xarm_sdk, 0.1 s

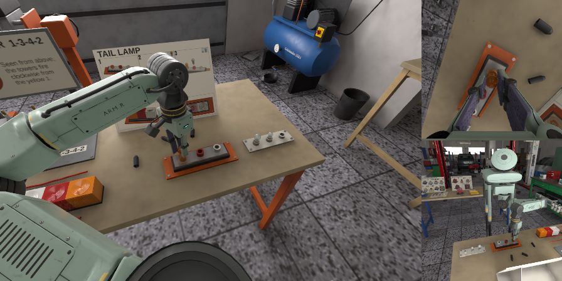R 614 -37 882, 0 0 -100, 87 49 0, 22. Base. Camera 233 -22 1315, 66 -19 -73, -28 -96 0
arm.set_servo_cartesian([614.5, -37.0, 882.2, -180.0, -0.2, 119.4])
arm.set_gripper_position(158)
base.move(0.0, 0.0, 0.0)

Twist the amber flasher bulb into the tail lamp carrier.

arm.set_servo_cartesian([614.4, -37.0, 873.1, -180.0, -0.2, 119.4])
arm.set_gripper_position(146)
base.move(-0.1, 0.1, 0.0)
